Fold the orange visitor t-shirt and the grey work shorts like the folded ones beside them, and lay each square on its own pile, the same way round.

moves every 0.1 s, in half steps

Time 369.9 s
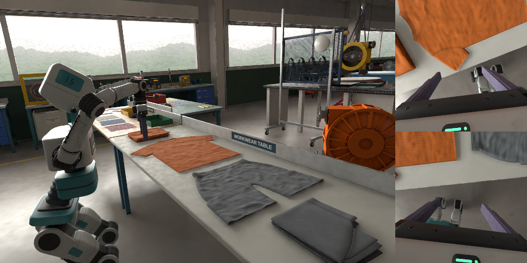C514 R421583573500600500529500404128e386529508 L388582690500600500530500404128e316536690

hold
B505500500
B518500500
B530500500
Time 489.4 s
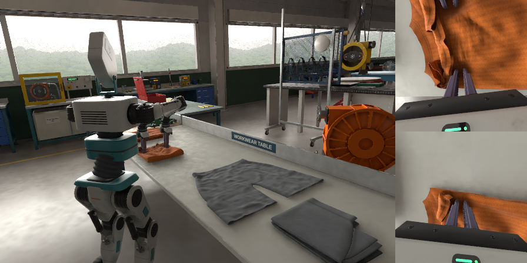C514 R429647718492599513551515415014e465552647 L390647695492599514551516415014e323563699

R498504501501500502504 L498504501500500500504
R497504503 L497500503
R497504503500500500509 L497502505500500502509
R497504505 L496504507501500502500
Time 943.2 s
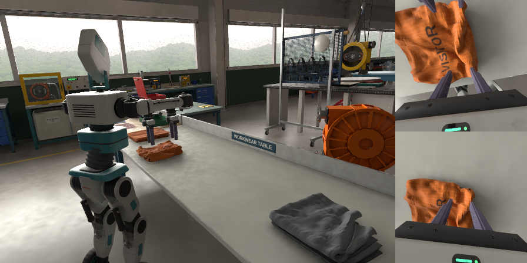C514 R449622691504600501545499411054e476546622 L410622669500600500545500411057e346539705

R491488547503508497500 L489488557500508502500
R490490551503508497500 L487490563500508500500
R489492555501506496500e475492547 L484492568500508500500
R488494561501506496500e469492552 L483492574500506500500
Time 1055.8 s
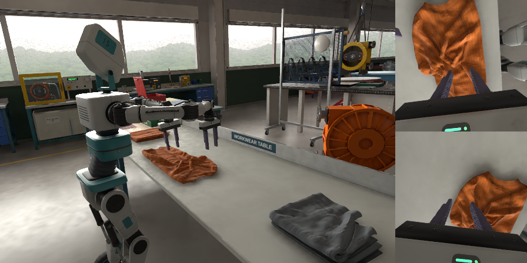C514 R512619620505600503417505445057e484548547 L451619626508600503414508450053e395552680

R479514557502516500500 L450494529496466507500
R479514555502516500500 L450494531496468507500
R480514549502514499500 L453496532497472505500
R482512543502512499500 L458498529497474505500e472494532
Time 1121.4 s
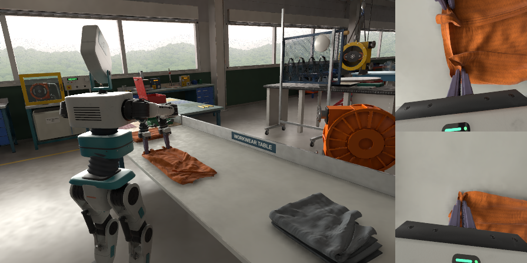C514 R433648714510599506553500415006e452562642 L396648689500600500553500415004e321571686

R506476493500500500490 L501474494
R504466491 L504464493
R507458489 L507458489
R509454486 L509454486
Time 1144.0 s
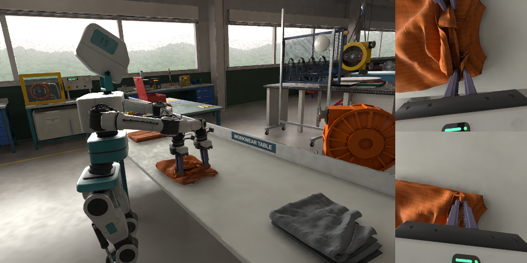C514 R501642599510599510555503416012e461560527 L464642574498600503554503416014e435558639

hold
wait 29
R500500500500500500508 L500500500500500500508
hold
hold
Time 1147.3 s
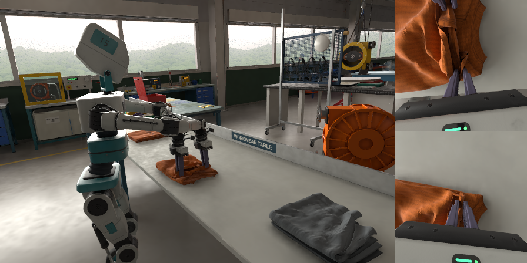C514 R501642599510599510555503416014e461560527 L464642574498600503554503416014e435558639

hold
hold
hold
R502498499500500500509 L500498498500500500509
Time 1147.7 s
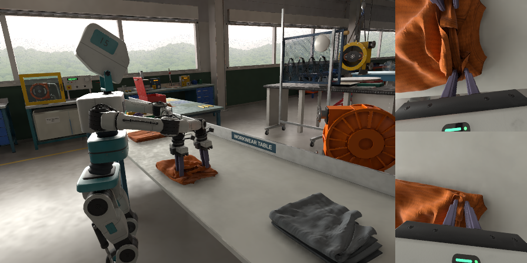C514 R502642599510599510555503416030e461560527 L464642574498600503554503416030e435558639

R506494493 L504494493
R509488486500500500503 L509488486500500500503
R507474487 L509476488
R501460494 L503462495e503474497
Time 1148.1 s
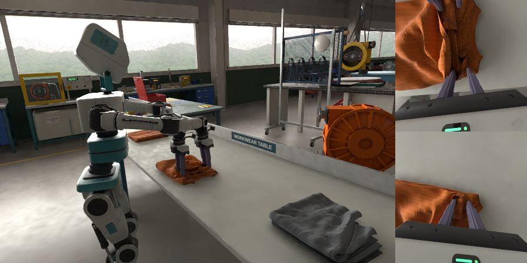C514 R503637597510599510555503416034e461558525 L466638572498600503554503416034e435557637

R497460503 L500460502
R496468507498500500495 L496468507498500500495
R493482511496500499500 L493480511497500497500
R491492514492502498491 L492492517495500497491
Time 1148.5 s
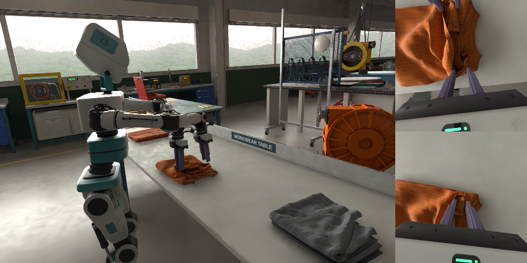C514 R502631599510599508555501416025e461555526 L464631574500600501554501416027e435553640

R487498520490502498500 L489498522493500496500
R486500525490502498496 L483500527491498496496
R481502530488500497500 L482500535491500494500
R479500536488500497496 L478500540491500494496
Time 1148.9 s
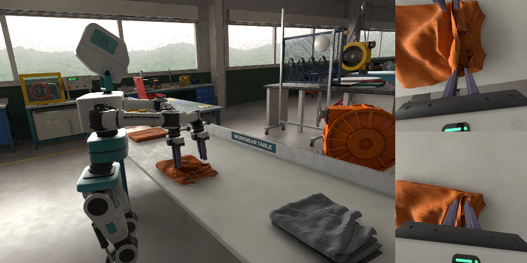C514 R498632604512599500554493416017e461553535 L461631580504600494554493416017e435552653

R476498542491502496500 L475500545493500496500
R475498545491502496500 L473500547493500496500e486490569
R476500542490500498500 L475500545493500496500e483492564
R477500536492500498497 L478500542495500497497
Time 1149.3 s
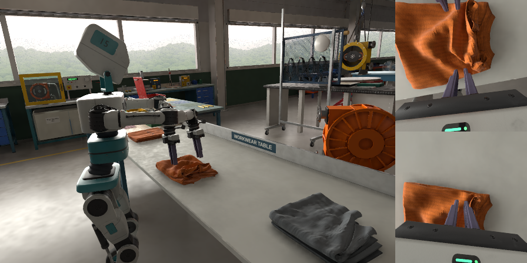C514 R493631614514599492553486416014e458553547 L455631590508599488554486417014e432552668

R483500527 L483500529496500499500
R488502518498500500500 L487502520498500500500
R496500509 L496500509
L499500504
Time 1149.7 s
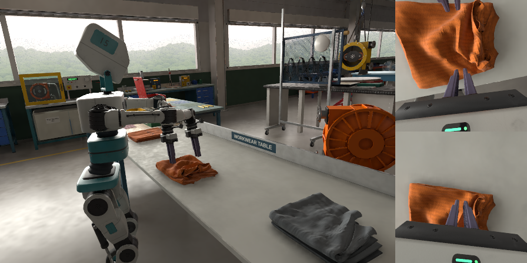C514 R491631617515598491553484417014e456553553 L453631594509599487554484417014e429552675

hold
hold
hold
R500514500 L500514500
R500530500 L500530500
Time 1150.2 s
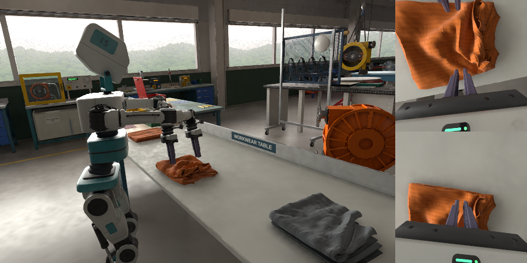C514 R491633617515598491553484417014e456554553 L453633594509599487554484417014e429552674

R500544500 L500542500
R500548500 L500548500
R500544500498500501500 L500544500
R500534500 L500534500498500500500
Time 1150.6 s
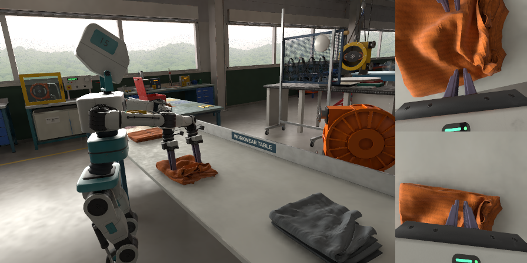C514 R491643617514598490553484417014e455559555 L453643594508599487554484417014e429558673

R500518500 L500520500
R500506500
hold
hold
R500502500
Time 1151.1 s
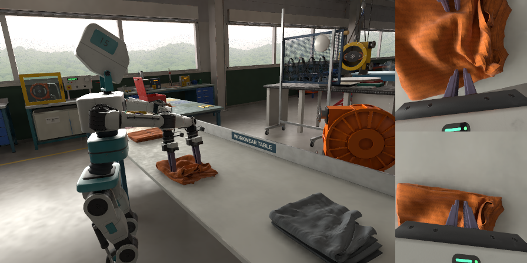C514 R491644617514598490553484417014e454560556 L453644594509599486554484417014e429560674

R502502500502502499500 L500502500
R502502500
R500502500 L500502500
R500504500 L500502500
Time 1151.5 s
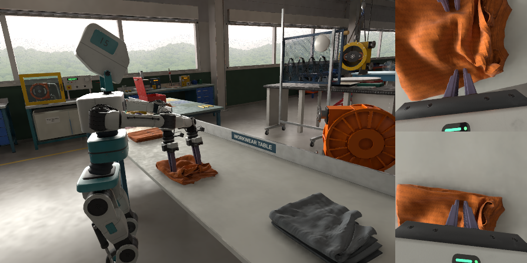C514 R491645617515598491552484416014e455560555 L453645594509599486554484417014e429560674

L500504500
hold
R500502498 L500502500
L500502500
R500504498 L500504500
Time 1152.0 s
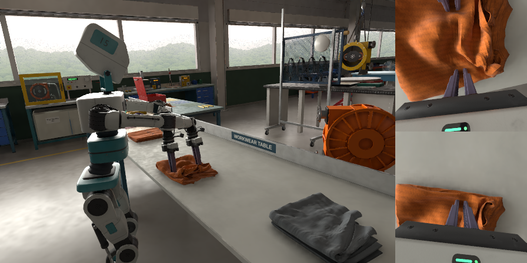C514 R491645617515598491552484416014e455561555 L453645594509599486554484417014e428560673

hold
R502502500 L500502498
R502502499500500500506 L502502499502500500505
R503504497 L503502497
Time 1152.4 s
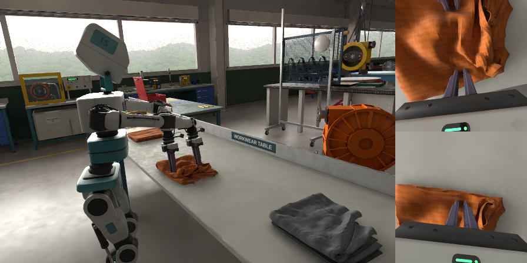C514 R491646617515599491552484416014e454561555 L453646594508599487554484417014e429560673

R503502495498500500512 L503500495500500500512
R504502493 L504500493498500500500
R503502495500500500510 L504500493498500500519
R506502493 L505500495
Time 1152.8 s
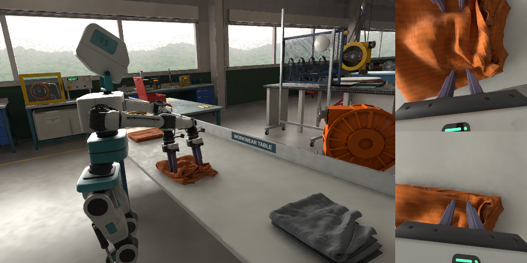C514 R492646615515598490552484416033e455561555 L454646592509599486554484417033e429560672

R506502493500500500508 L506500493500500500508
R506502491 L506498491
R506502493500500500510 L506500493500500500510
R506502491502500500500 L506500491502500500500
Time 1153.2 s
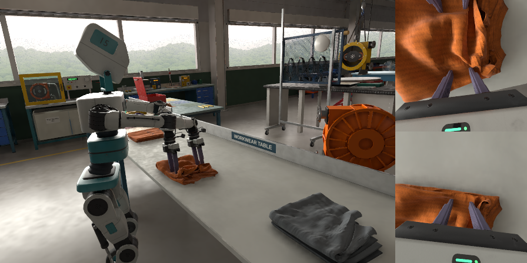C514 R493646614515598490552484416051e455561553 L455645591509599487554484417051e430561670

R504502491503500503509 L506502491503500503509
R507504489503500503500 L507500489503500503500
R506504491503498503510 L506502491503500503510
R507504489504500501500 L506502491503500503500
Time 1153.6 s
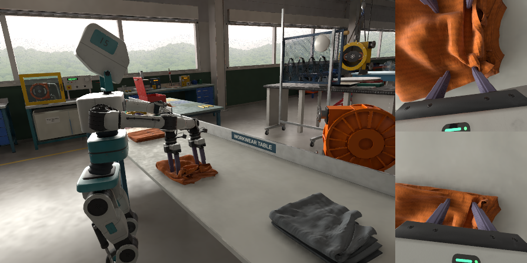C514 R494646612513599493553488416069e457561550 L457645589506599489554488417070e431560666

R506504491504500501510 L506502491503500503510
R507504489503500503500 L507502489504500501500
R506504491503500503510 L506502491504500501510
R507504489 L506502491504500501500
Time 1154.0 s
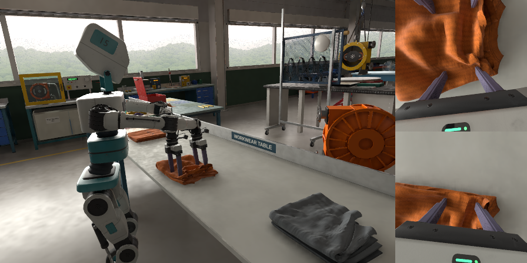C514 R496646610511599497553491415089e458561546 L458645587505600493554491416089e432561661

R506504491502498500509 L508502492501500502509
R506504491502498500500 L508502492501500502500
R506504491501500502508 L506502491502500500509
R507504489 L506502491502500500500
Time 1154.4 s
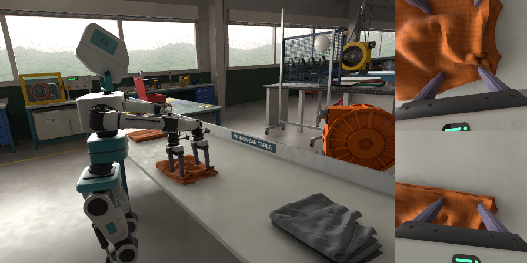C514 R497646608510600499553494416106e458561543 L459646585503600495554494416107e433561658

R504504491502500500508 L506502493502500500507
R504504491 L504502491
R504504493500500500506 L504502493500500500507
R504504493 L506500493
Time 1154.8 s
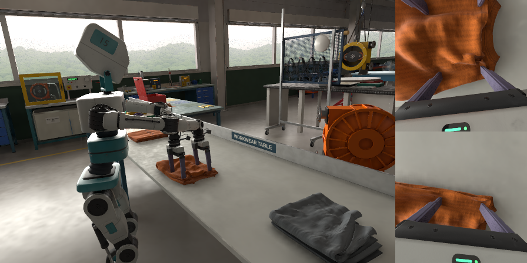C514 R498646606509600500553495416120e459561541 L460646583503600496554495416121e434561655

R504506493500500500505 L506502493500500500505
R504504493 L504502493
R503504495 L503502497
L502500499500500500500
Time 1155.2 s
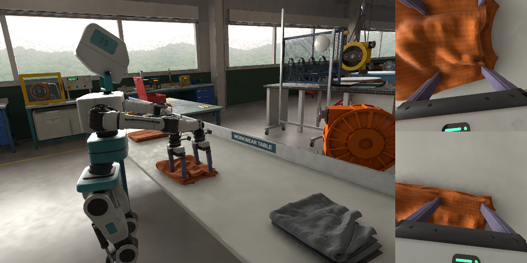C514 R499646605509600501554496416126e459561540 L461646582503600496554495416126e434561653

hold
hold
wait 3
R500494498 L500494500
R500482498 L500482500
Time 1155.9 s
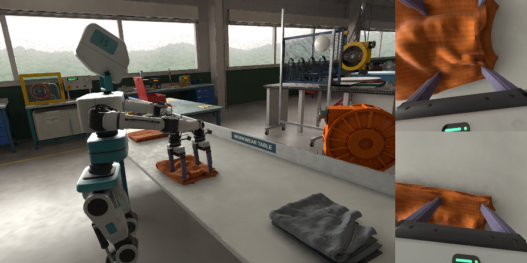C514 R499646605509600501554496416126e459561540 L461645582503600496554496416126e434561653

R502464500500500500500 L500466500
R501450502500500500490 L500454500500500500490
R498448501500504500493 L498452501501504502492
R496454501500510500478 L495454503501510502478
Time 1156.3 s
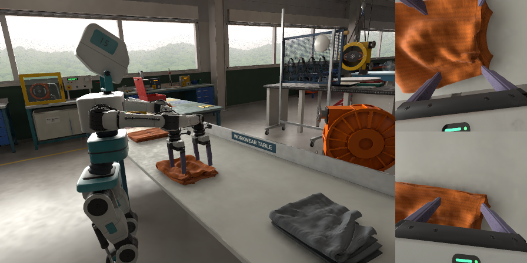C514 R499636605509600501552496415125e460556538 L461636582502600496553496416126e434556654

R490458500501514502500 L484460508502514500500
R483462502503518503474 L474462516502518500466
R472466504504520501500 L457466525503520503500e498470526
R467470502502520500460 L448470529503520503486
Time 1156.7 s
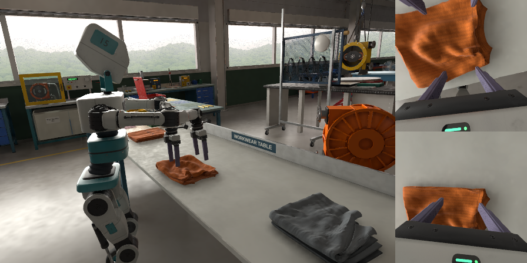C514 R495628605509600502541498409098e461552535 L455628585501600498542498409089e434551659

R463476502502518500478 L443478534503520503500
R462482503502516500493 L443482534501518502495
R470492503501512502500 L453490526501512502500
R481496502501508502500 L470496516502508500500
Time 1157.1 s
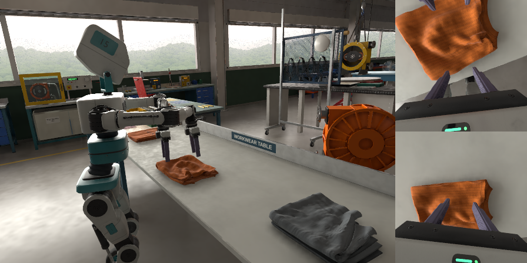C514 R487624606508600502530499405071e461550533 L443624592500600499530499405072e432548667

R490500500 L486500507
hold
hold
L500500500
B500500501
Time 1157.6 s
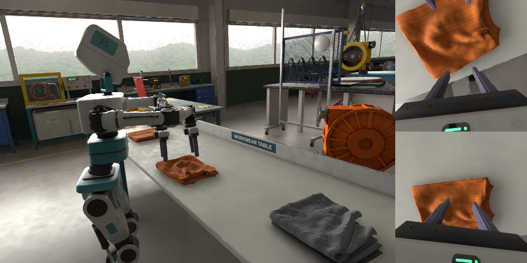C514 R486624606508600502528500404071e461550532 L441624593500600500528500404072e432548667

B500500510
B500500525
R500500502 L500500502 B500500542
R499500504 B500500555
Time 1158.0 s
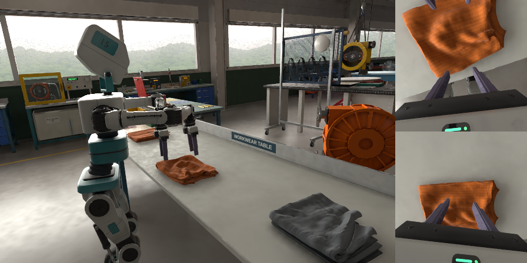C514 R484624615508600503535500406071e465550540 L440623599500600500535500406072e426548672

L500500502 B500500563
R500500502 L500500502 B500500565
B500500561
B500500552
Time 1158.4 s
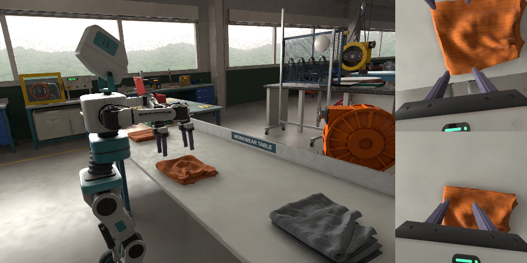C514 R475624639507600504552500415071e471551561 L436623615500600500552500415072e407548684

B500500539
R502500499 L500500498 B500500523
hold
R503500497
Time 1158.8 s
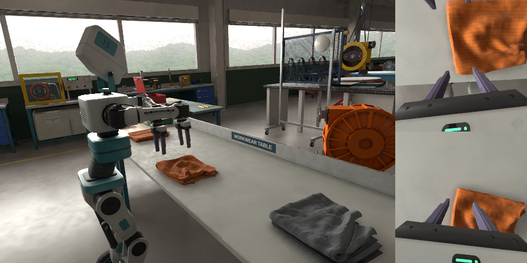C514 R470624648507600504559500419071e472550570 L433623621500600500559499419072e399548687

L500500498
hold
hold
hold
hold
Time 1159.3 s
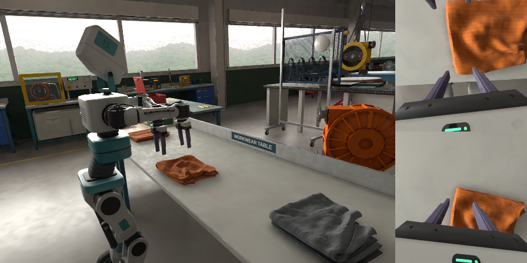C514 R471624647507600505559500419071e472550569 L433623620500600500559500419072e399548687

R502506499 L502506499
R505516497 L505516497
R508528494500502500500 L507530496500502500500
R511538490 L509538496
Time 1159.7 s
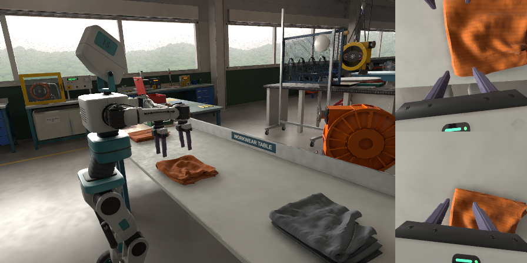C514 R472628646507600505558500419071e472552569 L434628619500600500558500419072e400550686

R510542492500502502500 L507544496500502500500
R508546494500504502500 L505546495500502500500
R505546495 L505548497500502500500
R503546497 L502546499
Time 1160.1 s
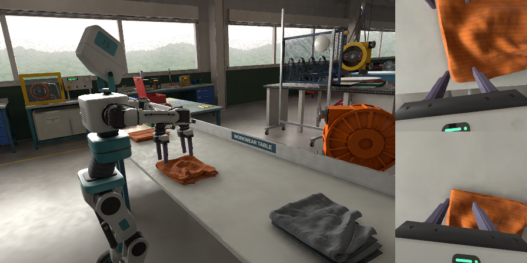C514 R474638645506600504557500418071e472557568 L435638619500600500557500418072e401556684

R500544498500500500500 L502546500
R500544500 L502542499
R500532500 L500532500
R500520500 L500520500
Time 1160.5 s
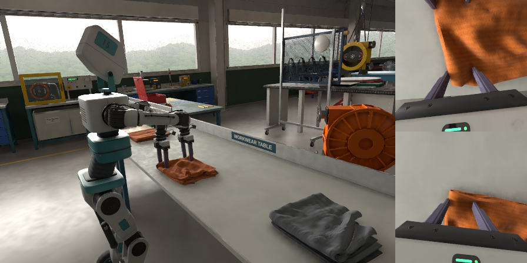C514 R474646645506600504557500418071e471562569 L435646618500600500557500418072e401561683

R500510500 L500510500
hold
hold
hold
R500504500 L500506500
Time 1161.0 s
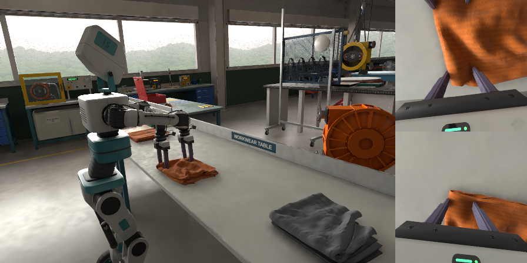C514 R474647645506600504557500418072e471562569 L435647618500600499557499418072e401562683

R500508500 L500508500
L500508502
R500508500 L500508502
R500508500 L500510502
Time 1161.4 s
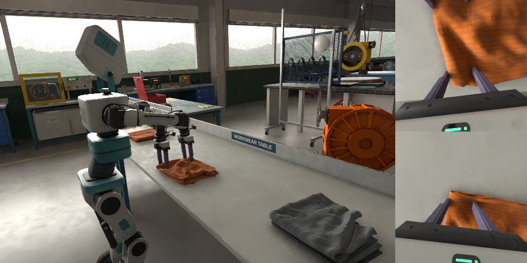C514 R474647645506600504557500418072e471563569 L435647618500600499557499418071e400562683

R500510500
L500510502
R500510500
hold
L500512502
R500510500
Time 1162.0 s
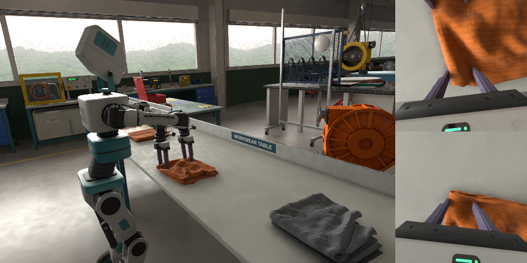C514 R474648645507600504557499418072e471563569 L436648618501600499557498418071e400562683

R500512500
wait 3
R500510500501500502494 L500510502503500503495
R502510499
R503510497501500502490 L500512498503500503490
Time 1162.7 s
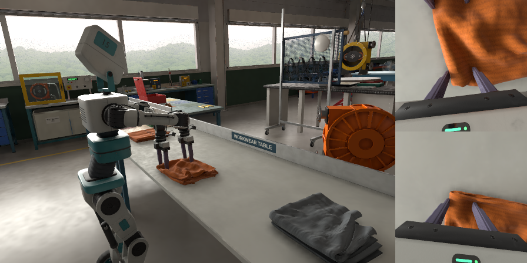C514 R474648645506600503557499418066e471563570 L436648618501600499557499418071e400562683

R503510495 L503510497
R503510495501500502493 L502512499503500503490
R503512495 L500512500
R503512497502500500495 L500512500504500501494
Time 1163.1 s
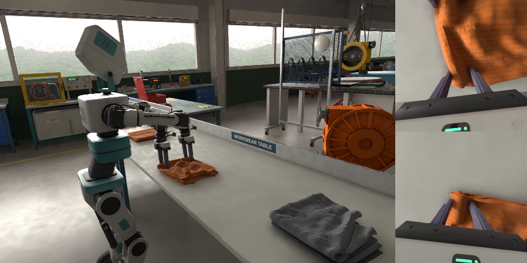C514 R475648644506600504557499418056e471563569 L436648617501600499557499418057e401562682

R503512495 L500512500
R503512495501500502494 L500512500503500503494
R503512495 L500514498
R503512495500500502494 L500514500501500502494
